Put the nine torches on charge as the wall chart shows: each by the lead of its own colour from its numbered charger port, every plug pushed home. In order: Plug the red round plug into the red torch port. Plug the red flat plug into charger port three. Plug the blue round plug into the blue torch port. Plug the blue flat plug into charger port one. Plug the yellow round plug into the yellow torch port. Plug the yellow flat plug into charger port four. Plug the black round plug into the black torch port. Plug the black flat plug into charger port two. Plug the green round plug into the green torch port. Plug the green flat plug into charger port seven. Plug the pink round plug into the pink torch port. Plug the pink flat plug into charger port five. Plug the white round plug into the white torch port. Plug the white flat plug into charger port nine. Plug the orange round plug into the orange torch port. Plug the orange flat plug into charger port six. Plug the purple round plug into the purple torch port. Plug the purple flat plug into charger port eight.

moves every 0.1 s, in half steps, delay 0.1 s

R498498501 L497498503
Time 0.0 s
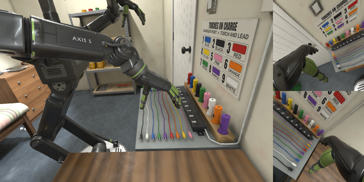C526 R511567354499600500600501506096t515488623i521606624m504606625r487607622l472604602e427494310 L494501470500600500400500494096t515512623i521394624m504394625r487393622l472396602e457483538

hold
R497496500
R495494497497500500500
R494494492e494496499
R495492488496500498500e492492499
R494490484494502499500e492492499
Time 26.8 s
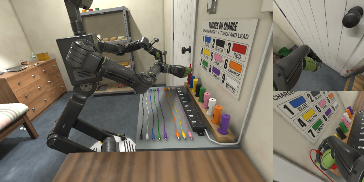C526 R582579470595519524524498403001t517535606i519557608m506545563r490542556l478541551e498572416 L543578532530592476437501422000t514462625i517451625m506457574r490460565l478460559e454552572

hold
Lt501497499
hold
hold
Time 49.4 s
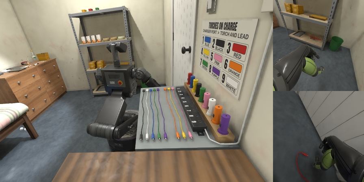C526 R553785561506600494587498549017t517524606i517570608m507543574r490540566l479539559e547666538 L467669699557572540556501417020t515477624i515429625m507457574r490460566l478461559e379652655

R500536500e504538499 L498536501e501540502
R500528500e510532497 L498530501e501538504
R500522500e507524496 L498522501e500528503
R498516501e502518499 L498518501e500518500
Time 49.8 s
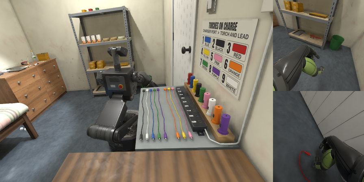C526 R553793561506600494587498549017t517524606i517570608m507543574r490540566l479539559e548674538 L467677699557572540556501417020t515477624i515429625m507457574r490460566l478461559e380661655

R500508500e500508500 L498510501e500510500
hold
hold
L500500500
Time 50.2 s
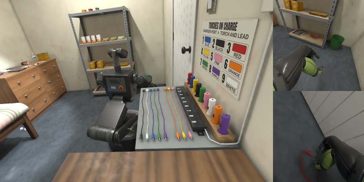C526 R553795561506600494587498549017t517524606i517570608m507543574r490540566l479539559e549677538 L467679699557572540556501417020t515477624i515429625m507457574r490460566l478461559e380663656

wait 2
R500510503496500498500t500501500i500499499
R499522508493500498500t500503499i500496498m500500499r500500499
R500534513489498496500t501504500i501496500m499500500r499500500
R503542513486498493500t500503500i500498500r500500499
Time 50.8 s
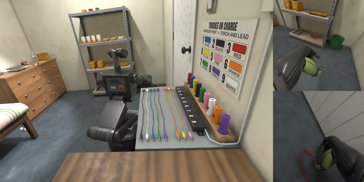C526 R553798562507599491587498550016t517525606i517568607m507543574r490540566l479539559e547679539 L467679699557572540556501417020t515477624i515429625m507457574r490460566l478461559e380663656

R500544510491498495500i500499501r500500501
R499538506i500498499r501500500
R500528503499500498500i500499500r500500501
R498518501499500498500t501502499i501497499m500500499r500500499
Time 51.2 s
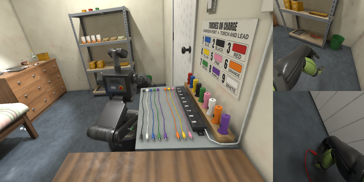C526 R553807563510598485586499551011t517528606i517566607m506543574r490540566l479539559e538686544 L467679699557572540556501417020t515477624i515429625m507457574r490460566l478461559e380663656

Rt501500500i500500501m501500500r499500500
Rm500500501
Rt500499501
hold
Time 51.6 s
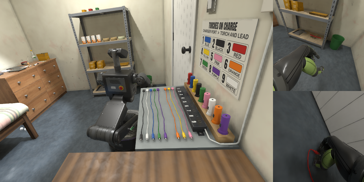C526 R553809564511598485586499551011t518528606i518565608m506543574r490540566l479539559e535689545 L467679699557572540556501417020t515477624i515429625m507457574r490460566l478461559e380663656

hold
hold
R502500499
R502502499
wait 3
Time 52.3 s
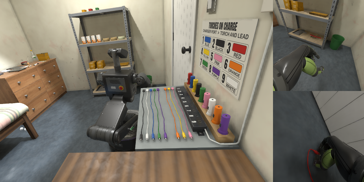C526 R553810563511598485586499551011t518528606i518565608m506543575r490540566l479539559e534689546 L467679699557572540556501417020t515477624i515429625m507457574r490460566l478461559e380663656

R498500501
R500504503
R501508502
R500510500
R500510500
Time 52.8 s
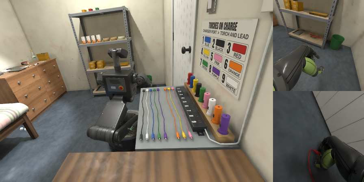C526 R553811564511598485586499551011t518528607i518565608m506543575r490540566l479539559e533690546 L467679699557572540556501417020t515477624i515429625m507457574r490460566l478461559e380663656

R498510501
R498508501
R498506501
hold
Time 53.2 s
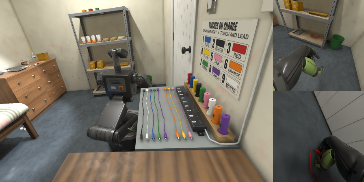C526 R553813564511598485586498551011t518528606i518565607m506543575r490540566l479539559e529692548 L467679699557572540556501417020t515477624i515429625m507457574r490460566l478461559e380663656

R497504500500498500500
Ri500501501
hold
Rt500505500i500496501
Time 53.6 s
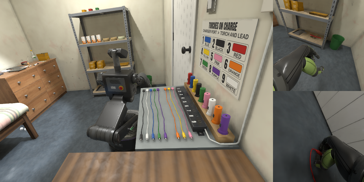C526 R553813564511598485586498552011t518528606i518565607m506543575r490540566l479539559e528692548 L467679699557572540556501417020t515477624i515429625m507457574r490460566l478461559e380663656

hold
hold
Ri500496500
Ri500496500
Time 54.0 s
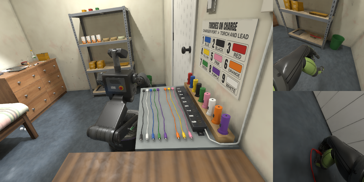C526 R554813564512598485586498552006t517532606i518563607m506543574r490540566l479539559e528692548 L467679699557572540556501417020t515477624i515429625m507457574r490460566l478461559e380663656

Rt500502500
Rt500497501i500496501
Ri500496501
Ri500496501
R493504498498500501500t500498500i500495500
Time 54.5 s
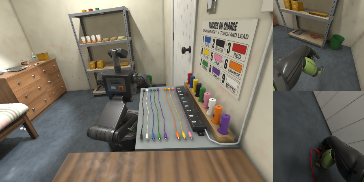C526 R554813564512598485586497552005t517532606i518561607m506543574r490540566l479539559e528692548 L467679699557572540556501417020t515477624i515429625m507457574r490460566l478461559e380663656

hold
Ri501495500
hold
Ri500496500
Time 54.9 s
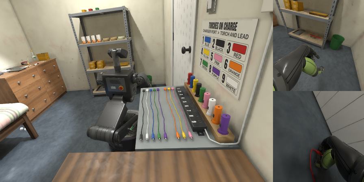C526 R554813564512598485586497551005t517530606i518558607m506543574r490540566l479539559e528692548 L467679699557572540556501417020t515477624i515429625m507457574r490460566l478461559e380663656

Ri500496500
Rt500502500i500499500m500501499
Rt501505499i501497499m500500498r500500498l500500498
Rt501507498i501495498m500500497r500500497l501500497
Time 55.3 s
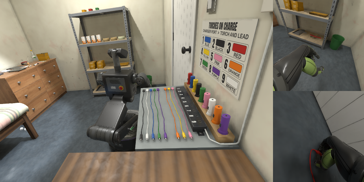C526 R554813564512598485586497551005t517530606i519557607m506543574r490540566l479539559e528692548 L467679699557572540556501417020t515477624i515429625m507457574r490460566l478461559e380663656

Ri501494498m500500497
Ri501494498m500500497r500500497l501501497
R490502498t500504498i501494498m500500497r500500497
R490496498m500500497l500501498
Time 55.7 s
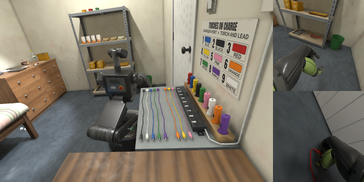C526 R554813564512598485586497551001t518534606i519556607m506543570r490540562l479540556e528692548 L467679699557572540556501417020t515477624i515429625m507457574r490460566l478461559e380663656

R493488498t500504498i501493498m500500497r500501497l500500498
R499474498t500503499i501494498m500500497l500501498
R497462497t500501499i500496498m500500497r500501497l500501498
R494448492t500501499m500501498r500501499e560460479
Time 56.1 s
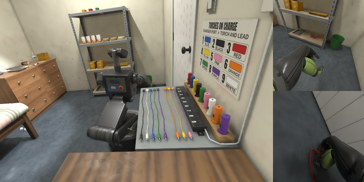C526 R553810564511598485586498551000t518534606i519556608m506543566r490541559l478541553e533690546 L467679699557572540556501417020t515477624i515429625m507457574r490460566l478461559e380663656

R491440489t500502499r500501499
R492444491t500503498i501495497
R494456492t500504498m500501499r500501499
R495474497i501494497l500501499
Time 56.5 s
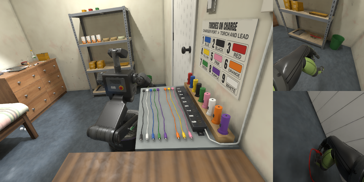C526 R551798562511598485586498551001t518534606i519556608m506544565r490542558l478541552e544681541 L467679699557572540556501417020t515477624i515429625m507457574r490460566l478461559e380663656

Rm500500499r500501499
Rt500501499i501496498
Ri501497498m500499501r500500501l501499501
Rm500499502l501499502
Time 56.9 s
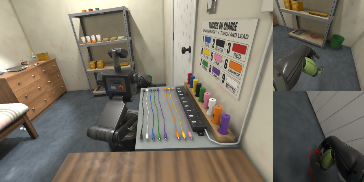C526 R551796561511598484586498552001t518534606i519556608m506545564r490543557l478542551e547679540 L467679699557572540556501417020t515477624i515429625m507457574r490460566l478461559e380663655

R500496500r500499502 L498496501
R500488500m500500502e500490503 L498490501e500490500
R500480500e500482503 L498482501e500482500
R501474502e498476501 L498476501e500474500
